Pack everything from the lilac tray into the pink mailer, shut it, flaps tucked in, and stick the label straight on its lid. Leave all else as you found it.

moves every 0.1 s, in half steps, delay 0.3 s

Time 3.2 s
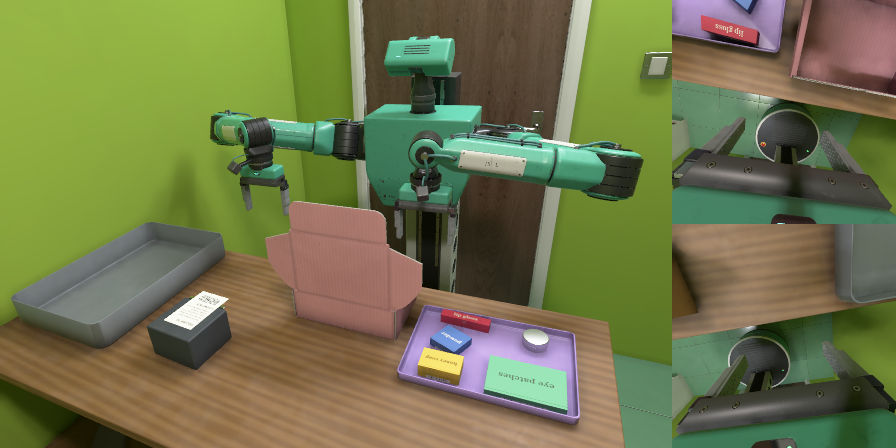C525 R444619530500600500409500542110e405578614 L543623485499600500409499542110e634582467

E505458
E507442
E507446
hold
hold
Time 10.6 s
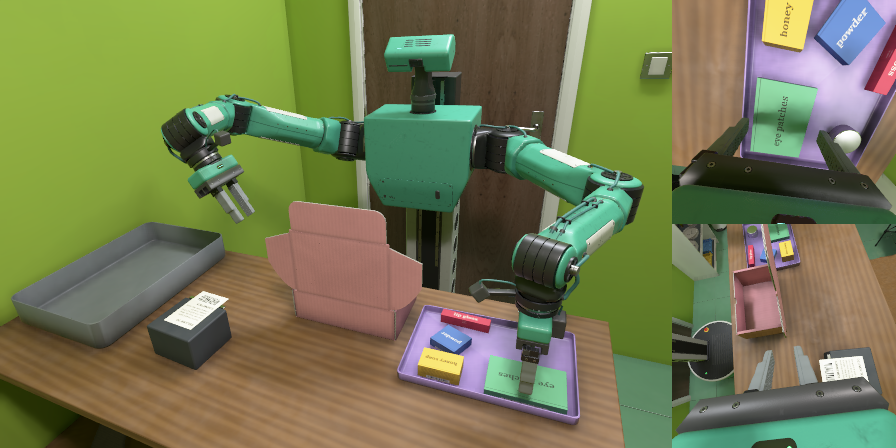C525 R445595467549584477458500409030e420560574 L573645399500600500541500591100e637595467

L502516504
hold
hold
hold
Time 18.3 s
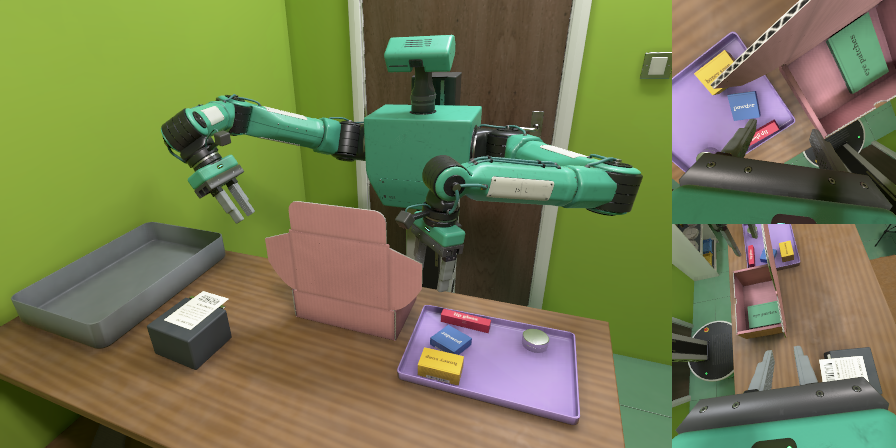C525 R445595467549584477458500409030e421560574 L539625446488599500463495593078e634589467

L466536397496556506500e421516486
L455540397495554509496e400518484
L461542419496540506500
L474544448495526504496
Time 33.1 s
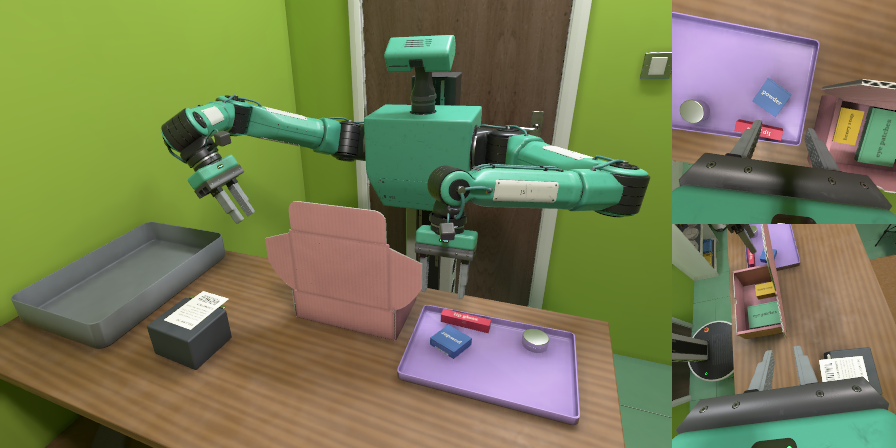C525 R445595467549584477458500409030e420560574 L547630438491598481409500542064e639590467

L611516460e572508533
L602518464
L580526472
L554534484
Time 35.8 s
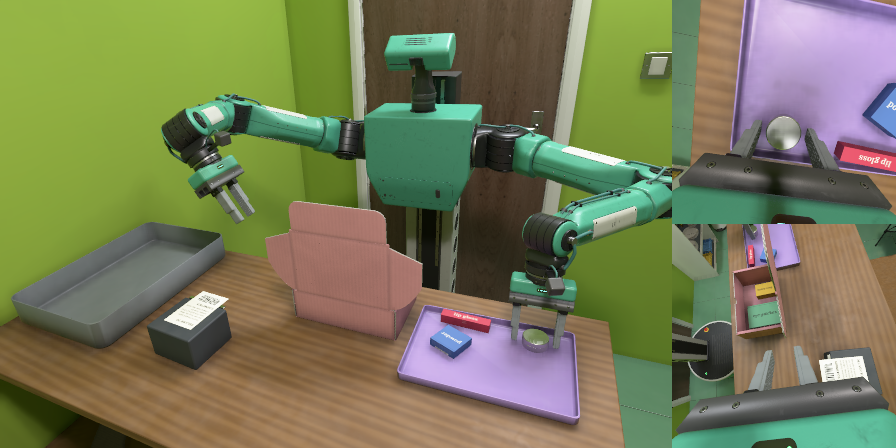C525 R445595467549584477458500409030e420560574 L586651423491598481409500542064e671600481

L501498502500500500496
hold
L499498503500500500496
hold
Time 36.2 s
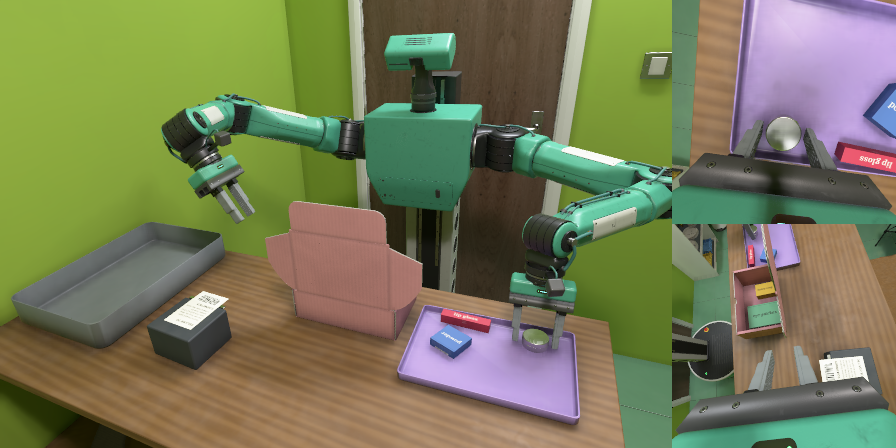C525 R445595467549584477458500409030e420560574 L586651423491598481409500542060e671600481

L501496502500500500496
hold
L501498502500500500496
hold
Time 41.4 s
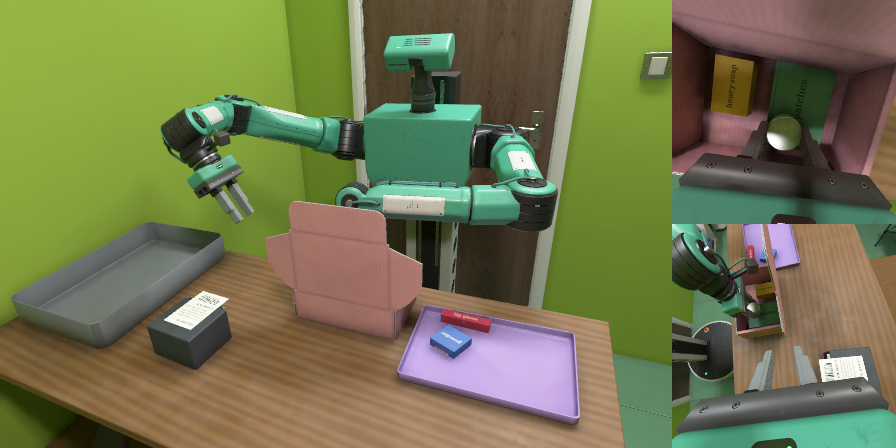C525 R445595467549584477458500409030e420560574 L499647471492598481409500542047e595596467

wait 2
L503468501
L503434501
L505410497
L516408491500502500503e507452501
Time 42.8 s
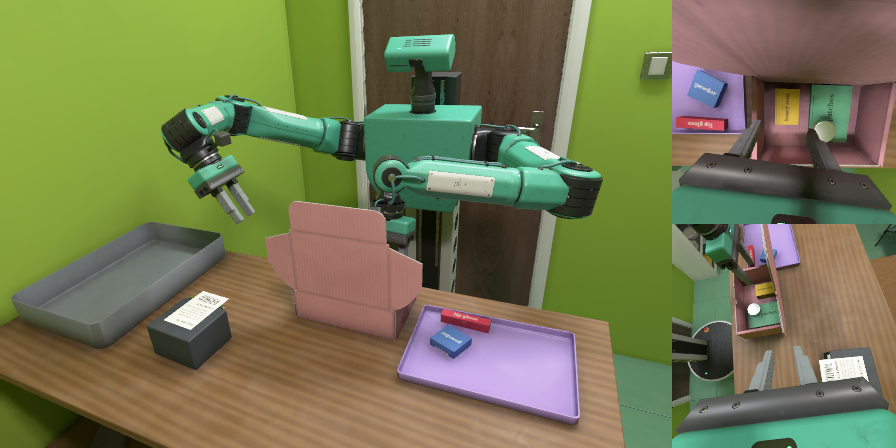C525 R445595467549584477458500409030e420560574 L519628455488598483418500557067e614589465

L576524421500522500500
L570538417500522500500
L553548434500516500500e531524505
L532550459500510500500e514520502
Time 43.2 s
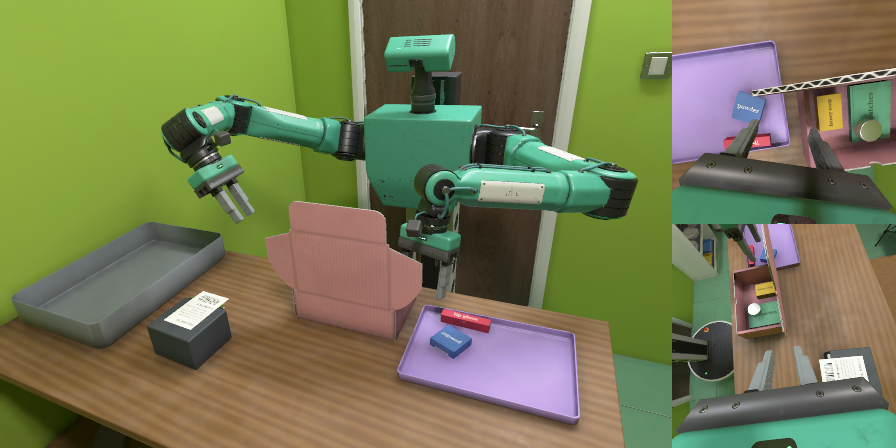C525 R445595467549584477458500409030e420560574 L536629439485598485428500569073e632591466

L512538483e503518501
L504524498e497512499
L499508503
hold
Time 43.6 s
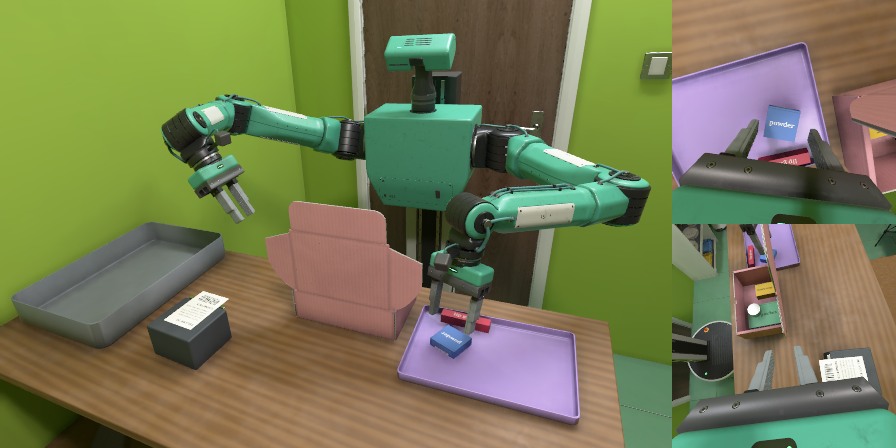C525 R445595467549584477458500409030e420560574 L546638427484598487436499576073e640596468

hold
hold
hold
hold
hold
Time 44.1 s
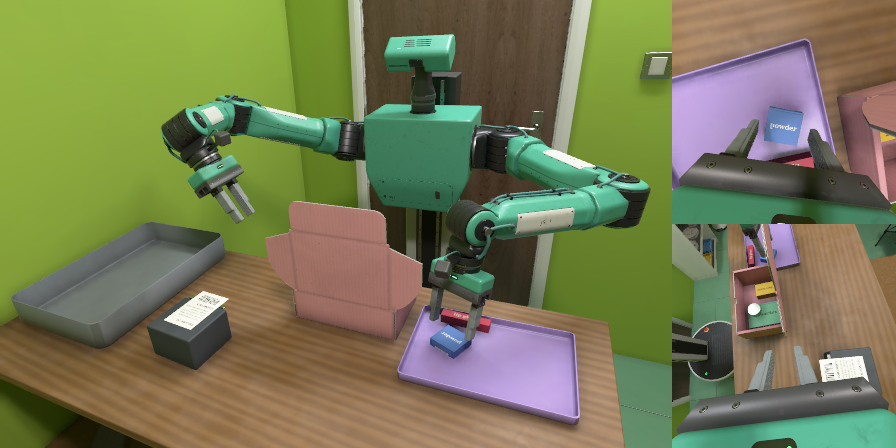C525 R445595467549584477458500409030e420560574 L546641426484598487436499577073e641597468

L499498503
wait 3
L502516504
L503534505499502498500
L503546505
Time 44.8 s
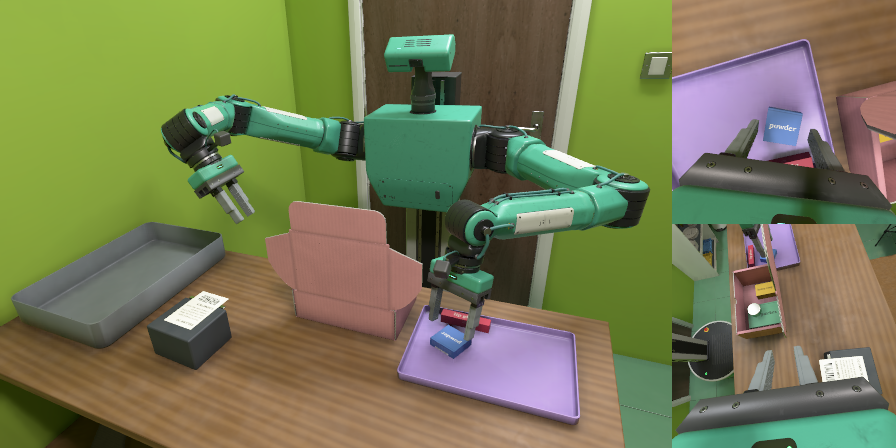C525 R445595467549584477458500409030e420560574 L545641427484598487436499577073e640597468

L501542502
L501526502
L501508502
hold
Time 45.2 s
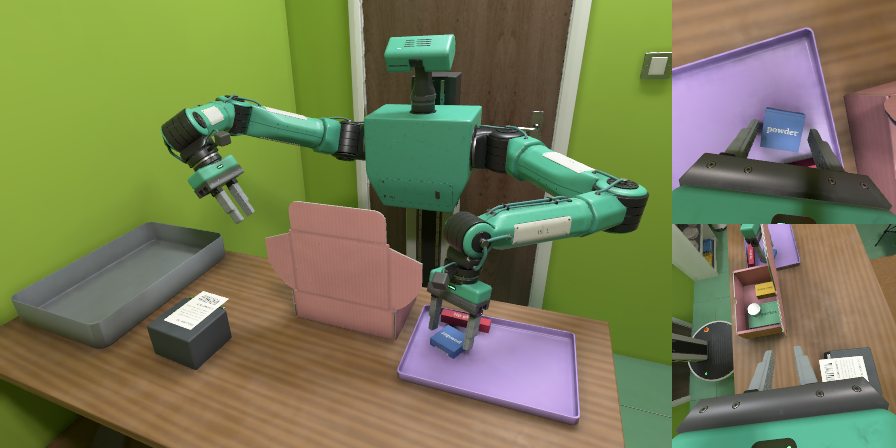C525 R445595467549584477458500409030e420560574 L546649427484598487436500577073e641600468

L501498502498500501496
hold
L503498501500500500496
hold
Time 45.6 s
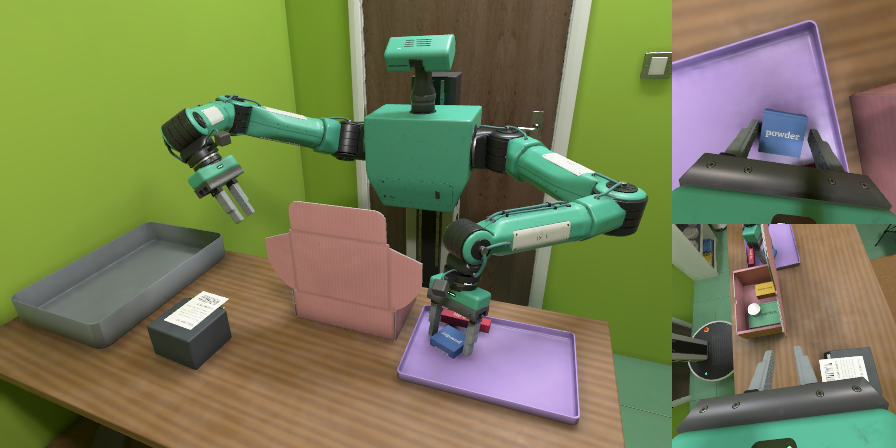C525 R445595467549584477458500409030e420560574 L546651427484598487436500577073e641602468

L501496502500500500496
hold
L501498502500500500496
hold
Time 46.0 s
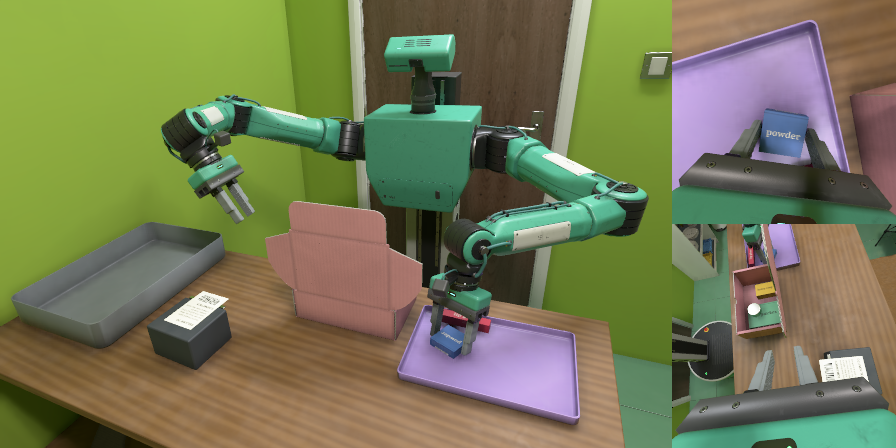C525 R445595467549584477458500409030e420560574 L546651427484598487436500577061e641602468

L501498502500500500496
hold
L501498502500500500496
hold
L501498502500500500506
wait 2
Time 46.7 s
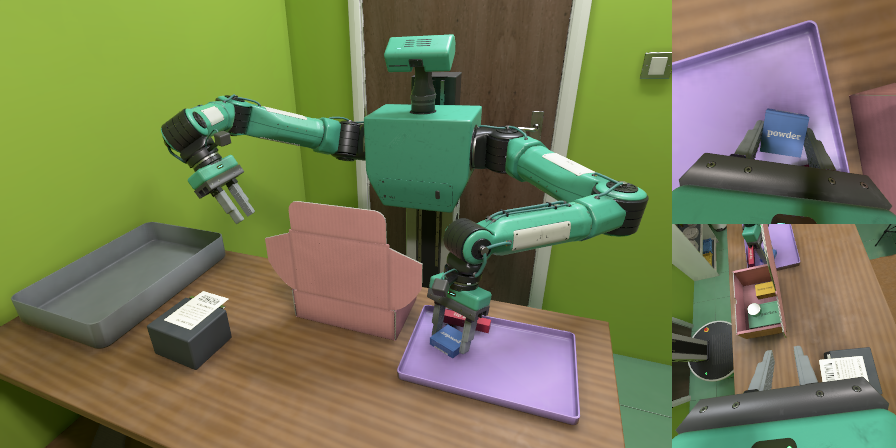C525 R445595467549584477458500409030e420560574 L546651427484598487436500577057e641602468

L500466504
L498434510500498500500
L493416532498492501500e494462496
L485416558500486500500e490458498
L471422575500482500500
L456434582500480500500
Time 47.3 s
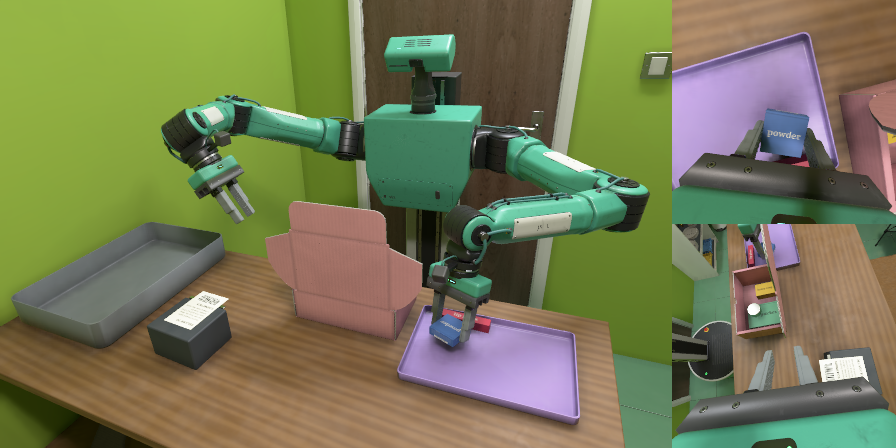C525 R445595467549584477458500409030e420560574 L545643428484598486435500576057e641599468

L437456569500478500500
L419476555500478500500
L402494541500480500500e398488490
L390504533500480500500e387492495
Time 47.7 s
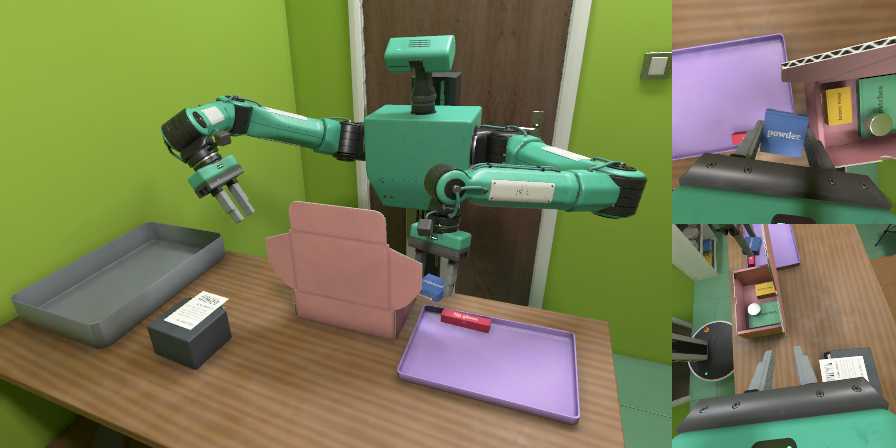C525 R445595467549584477458500409030e421560574 L538628444486598484426501567057e637591467

L383508532500478500500e376492502
L384510531498478501500
L402508525499482503500
L423506520499486503500
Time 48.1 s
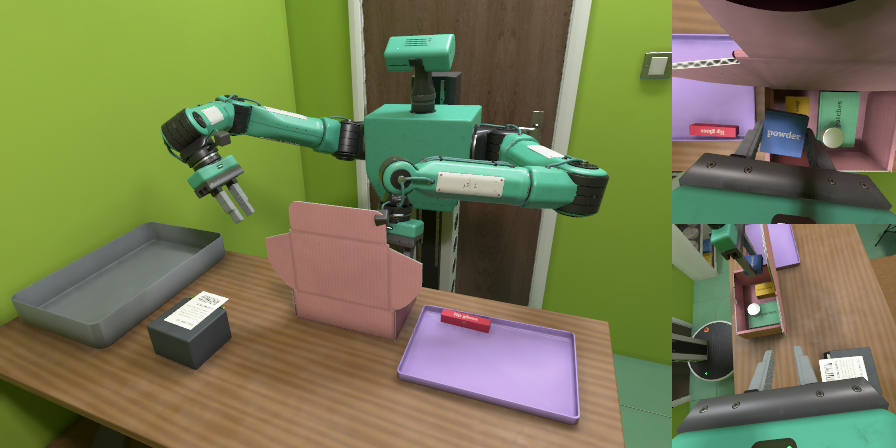C525 R445595467549584477458500409030e420560574 L516627452489598483416500554057e617588465

L451504514499492503500
L475502507498496501500
L493500503
hold
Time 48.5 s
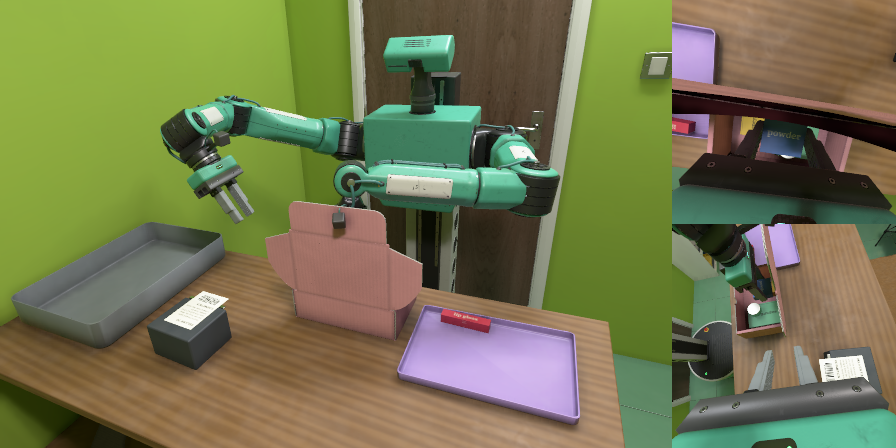C525 R445595467549584477458500409030e420560574 L496629457491598481410500543057e595588468

hold
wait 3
L506498499
hold
hold
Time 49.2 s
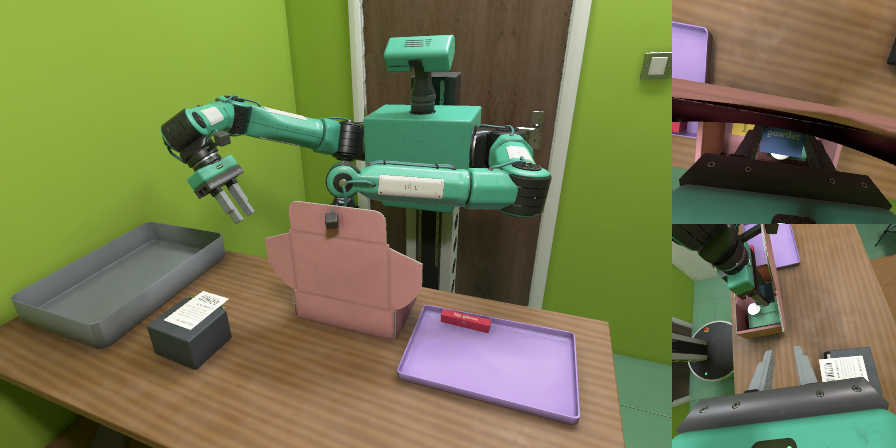C525 R445595467549584477458500409030e420560574 L494629457491598481409500542057e591588469

hold
L501528502
L502562504501502502500e503534497
L503580503e503542497
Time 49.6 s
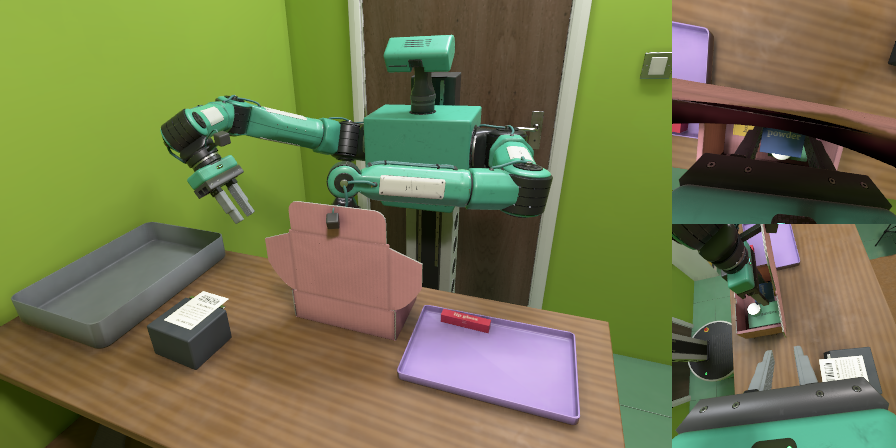C525 R445595467549584477458500409030e420560574 L494630457491598481409500542057e591588468

L504574500500502500500e504538498
L505556502e498530501
L503530501500500500511
L503510501
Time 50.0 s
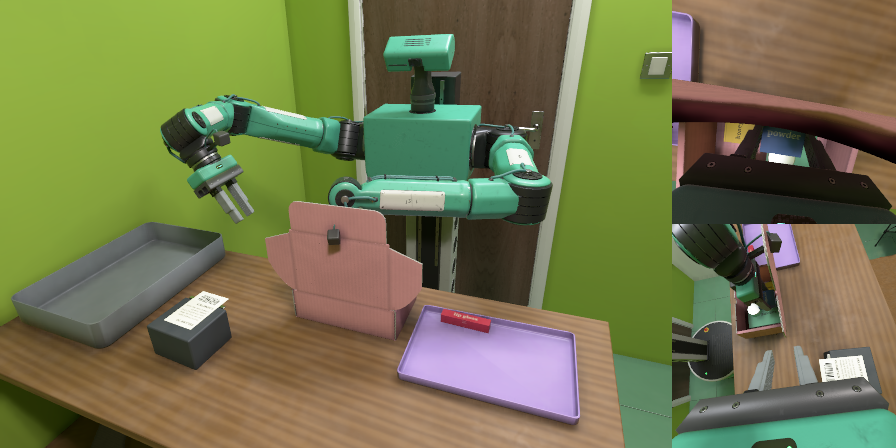C525 R445595467549584477458500409030e420560574 L494640457491598481410500543057e592593468

hold
L503498501
hold
hold
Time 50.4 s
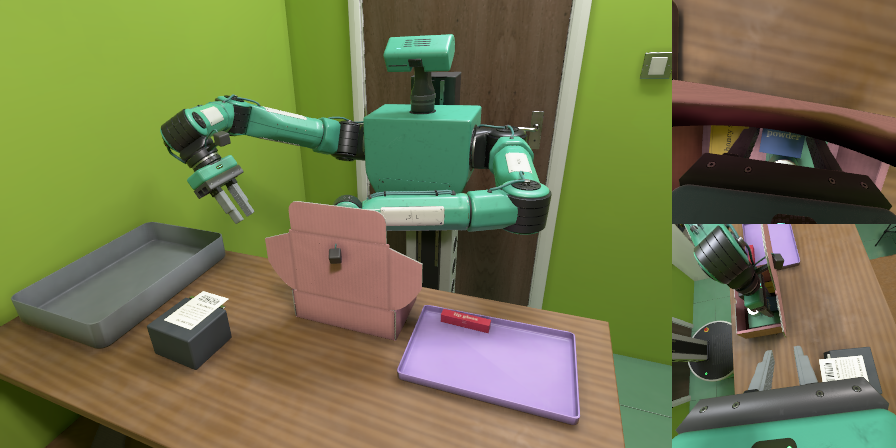C525 R445595467549584477458500409030e420560574 L494649457491598481410500543068e592597468

L503468501
L503434501
L507408501
L517408499500500500507e509456500
L546430490e537464494
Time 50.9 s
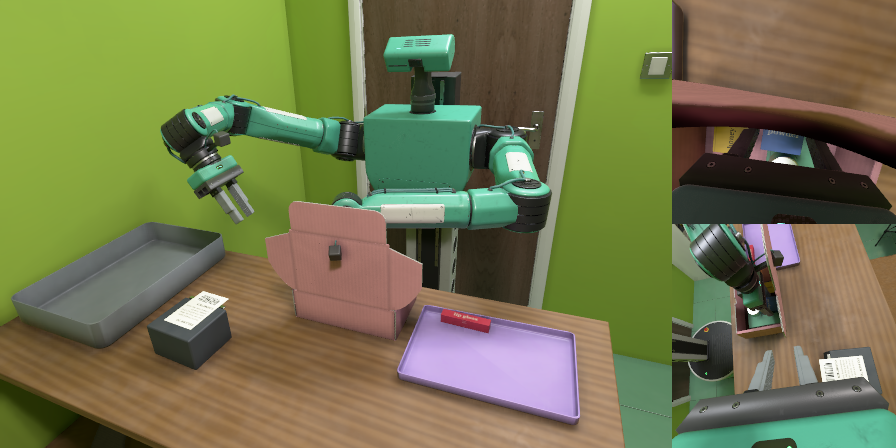C525 R445595467549584477458500409030e420560574 L494645457491598481410500543068e592596468

L579460481500502500508e569482488
L605484474e594504485
L615494472503502501508e605508489
L617500472e606506495
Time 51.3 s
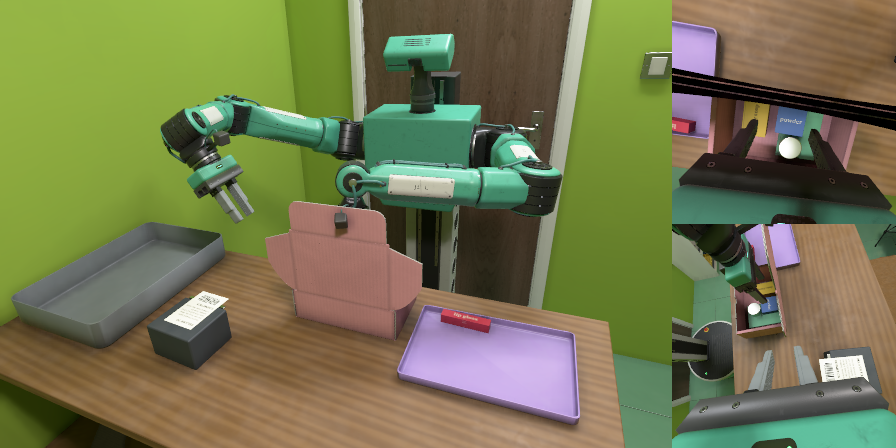C525 R445595468550584477458500409030e420560574 L501629456491598481410500543082e596587467

L615500473500502500508
L609502474
L607510475500502500508
L609524474
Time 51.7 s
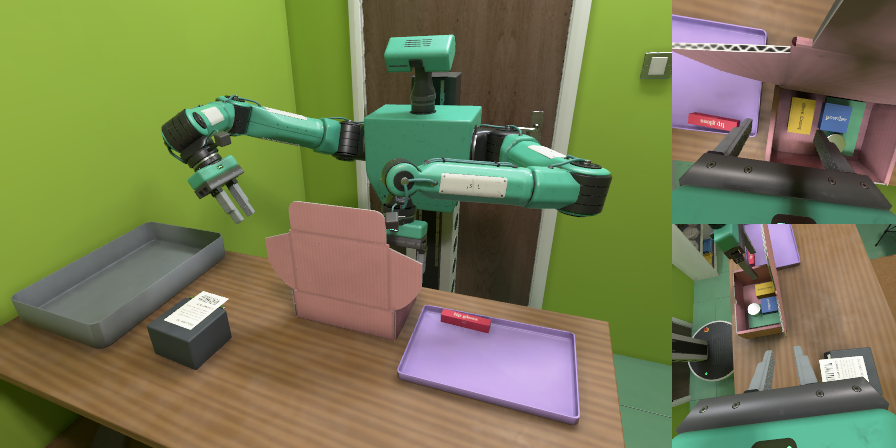C525 R445595467549584477458500409030e420560574 L525628450490598482411499545098e619588465

L606538473e594522523
L583548479501500497500
L550550490
L522540496
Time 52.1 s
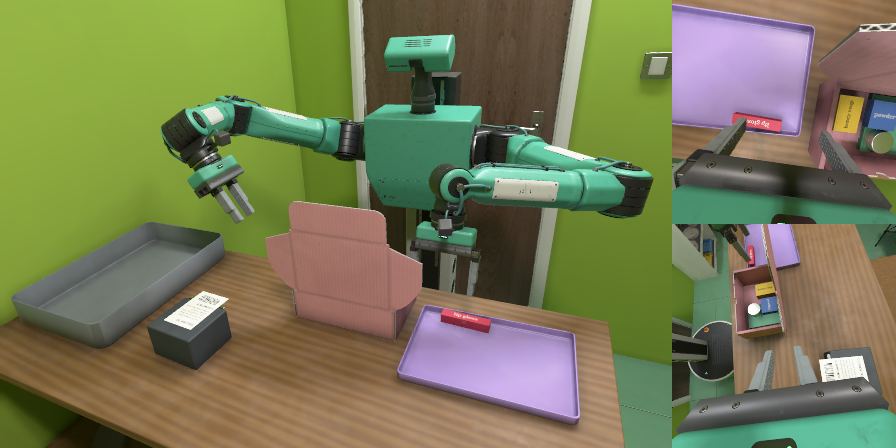C525 R445595467549584477458500409030e420560574 L548631444490598481411499546107e641592468

L506522499500500500500
L501510502
hold
hold
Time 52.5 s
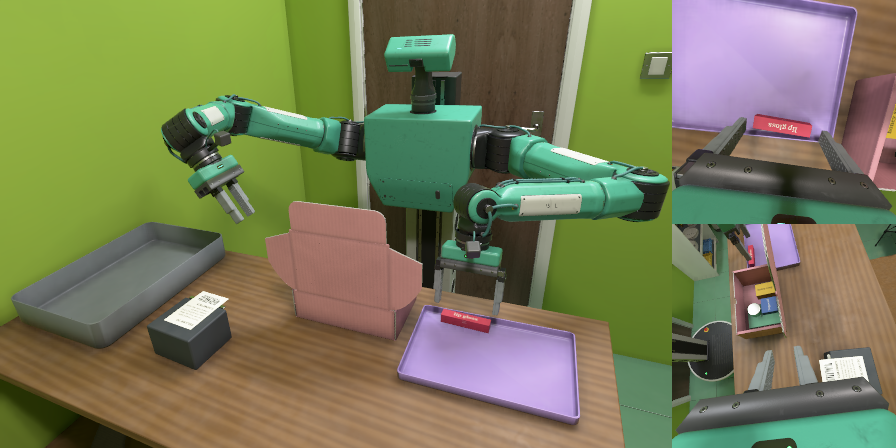C525 R445595467549584477458500409030e420560574 L557641441490598482411500546107e652596471

hold
hold
hold
L497496503
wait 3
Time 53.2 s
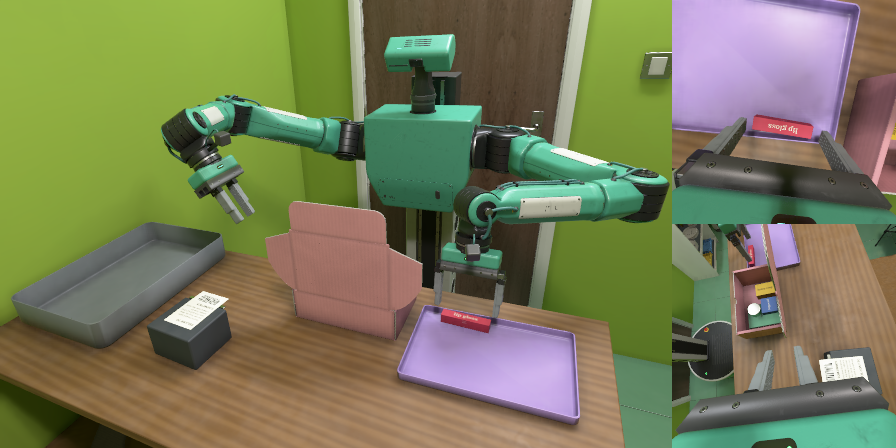C525 R445595467549584477458500409030e420560574 L557642441490598482411500546107e653597471

L500504500
L499512498
L499518498
L500520500498502501500
L501522502
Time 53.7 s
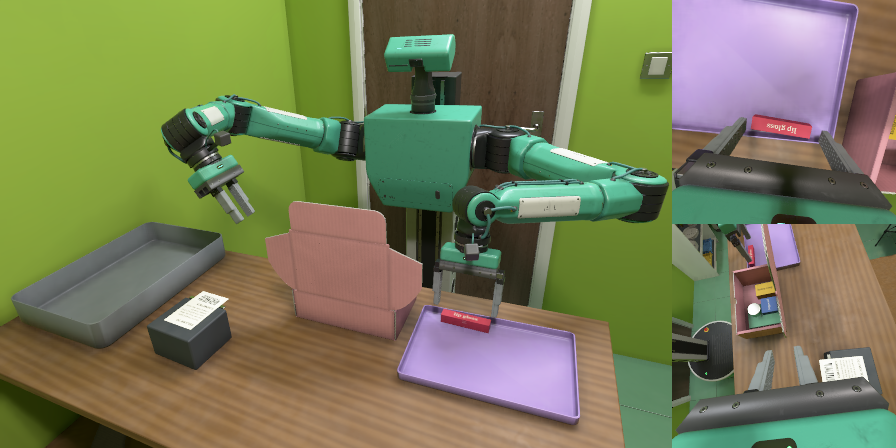C525 R445595467549584477458500409030e420560574 L557642441490598482411500546107e652597471

L501524502500500500500
L501524502
L501522502
L501514502
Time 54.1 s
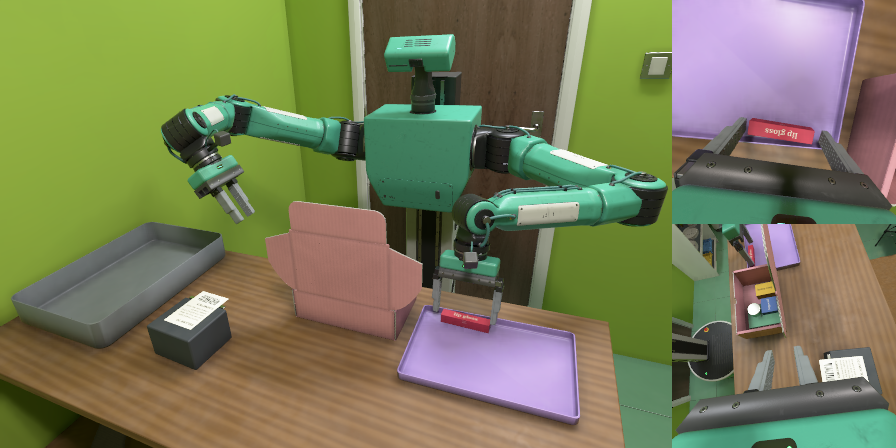C525 R445595467549584477458500409030e420560574 L556646441490598481412500547107e652599471

hold
hold
hold
L501496502500500500496
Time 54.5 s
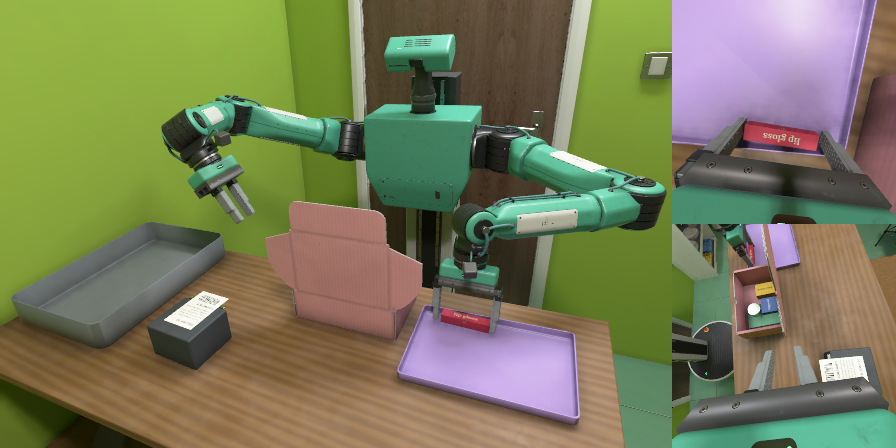C525 R445595467549584477458500409030e420560574 L556651441490598482412500547107e652601471

hold
L501498502
L501498502500500500496
hold
L501498502500500500496
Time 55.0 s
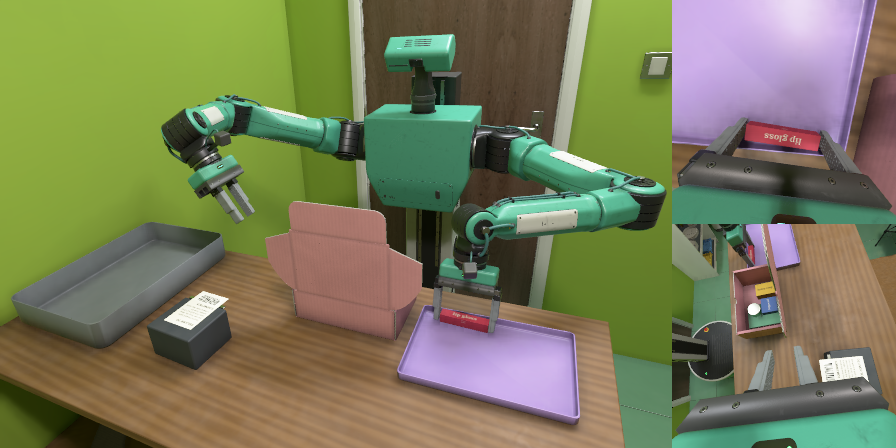C525 R445595467549584477458500409030e420560574 L556651441490598482412500547103e652601471

hold
L501498502498500501496
hold
L501498502500500500506
hold
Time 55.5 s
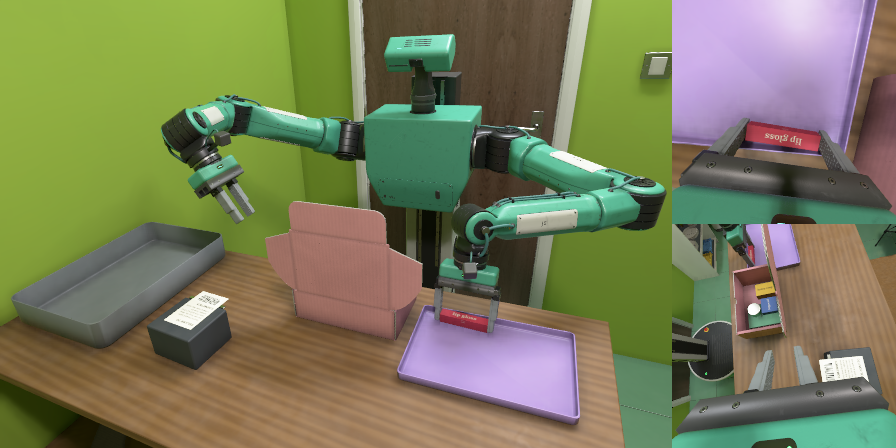C525 R445595467549584477458500409030e420560574 L556651441490598482412500547099e652601471

hold
Re503502492 L499466503e495482498
L495434504e489466494
L474412510
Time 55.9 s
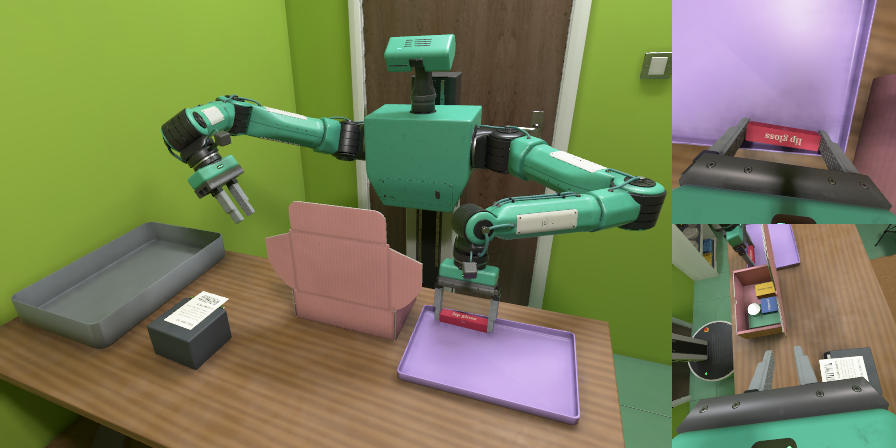C525 R445595467549584477458500409030e420560574 L556651441490598482412500547098e652601471

L448412517
L420420526500498500500
L402436532
L397460534499498498500e397476481
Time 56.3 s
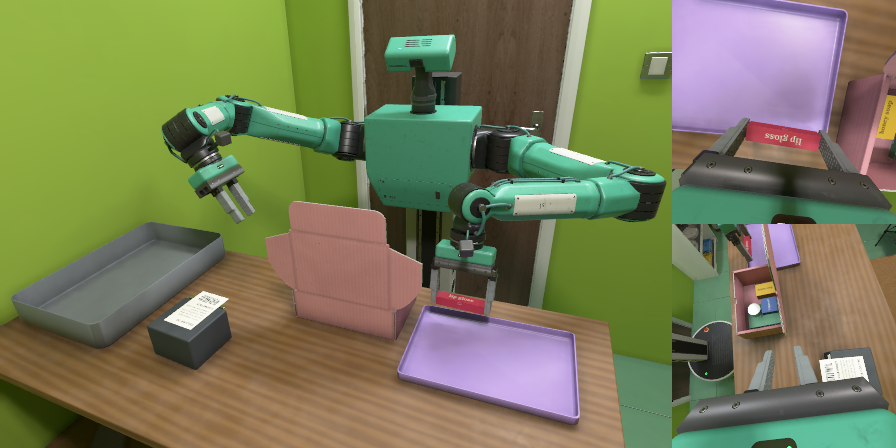C525 R445595467549584477458500409030e420560574 L553637442490598482412500547098e650595470

L397482534e395484487
L393498536e391488493
L388506538499498503500
L384510540
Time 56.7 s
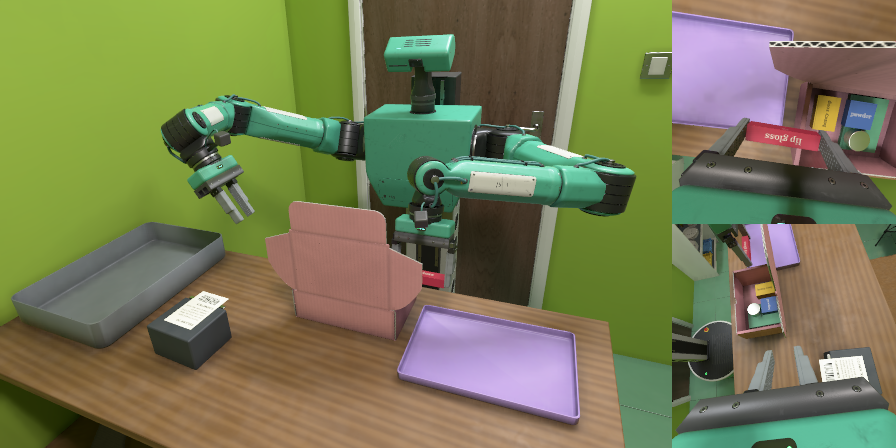C525 R445595467549584477458500409030e420560574 L532626448491598482411501545098e631589466

L386510539500498500500
L402508532
L424506526e420496517
L453504517499500503500
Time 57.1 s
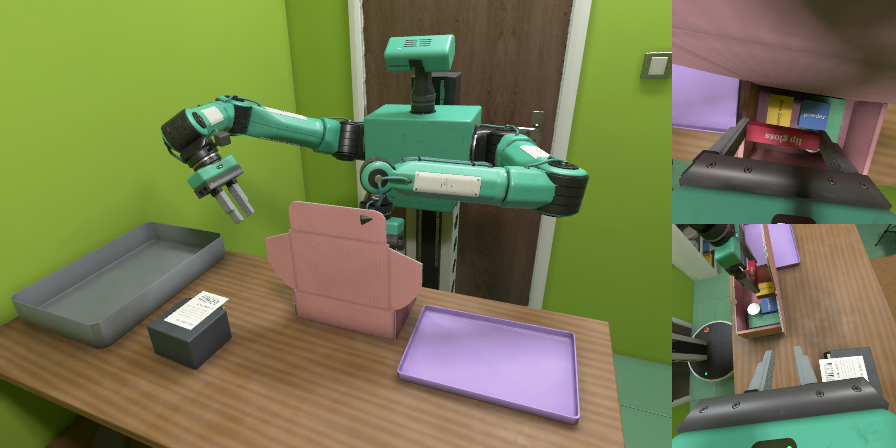C525 R445595467549584477458500409030e420560574 L508628456491598482410500544098e608587466

L476500511
L493500503
hold
L503498501
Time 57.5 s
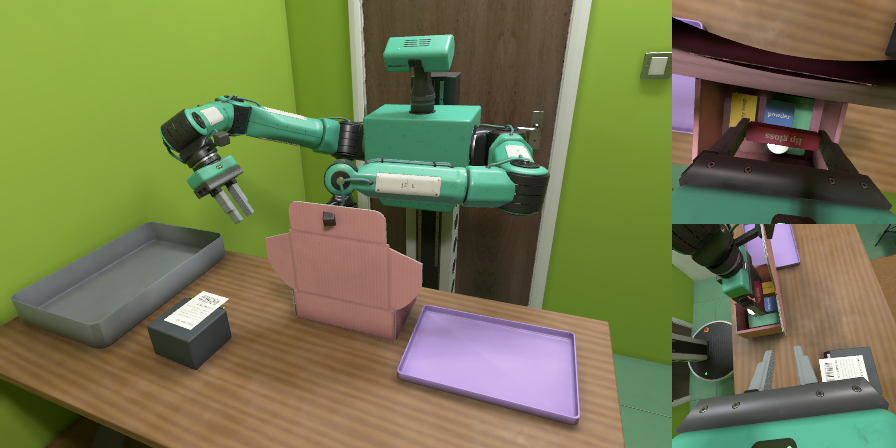C525 R445595468549584477458500409030e420560574 L493629461492598481410500544098e590587469

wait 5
L504498500
L506498499
hold
hold
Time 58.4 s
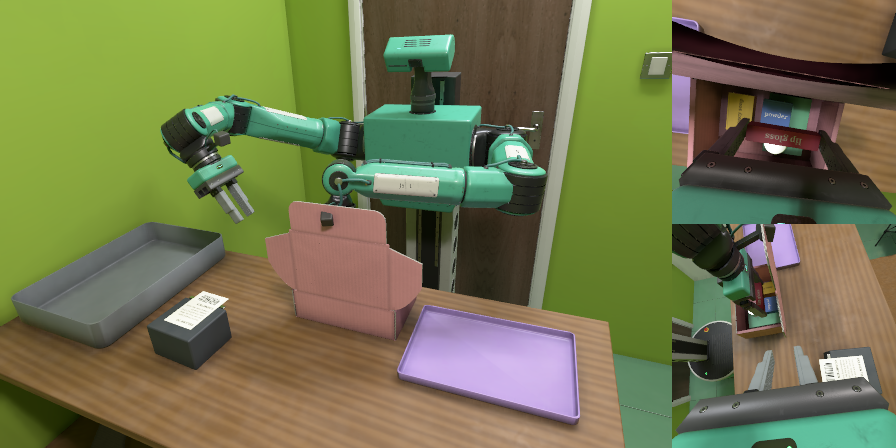C525 R445595467549584477458500409030e420560574 L492630461491598482410500544098e589587469

hold
L501524502500498500500
L500550500498496501500
L500560500
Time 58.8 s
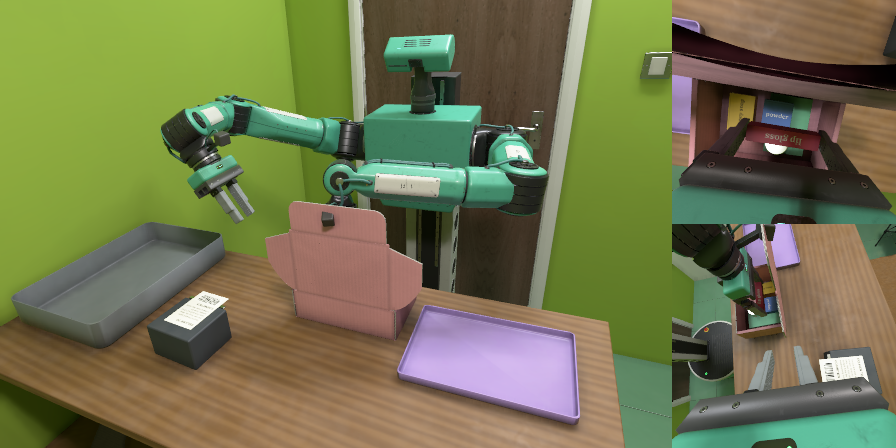C525 R445595467549584477458500409030e420560574 L492630461491598482410500544098e589587469

L502552499
L503536501
L503522503500500500511
L503508501
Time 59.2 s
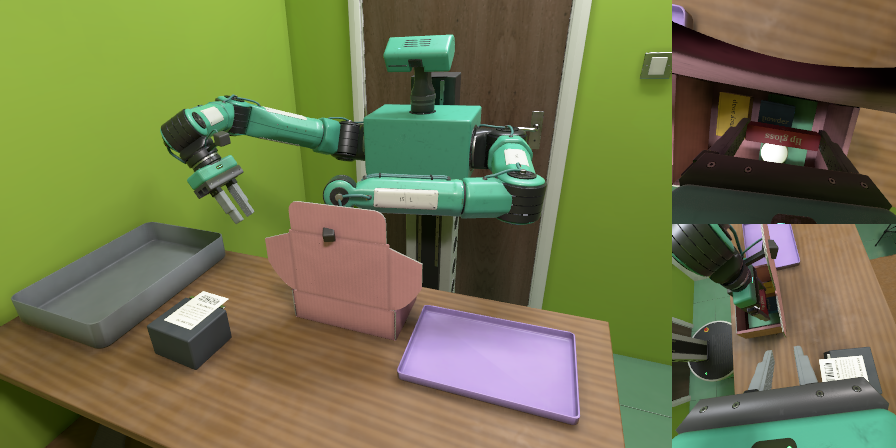C525 R445595467549584477458500409030e420560574 L492638461491598481409500542098e589592469

L503502501
hold
hold
hold
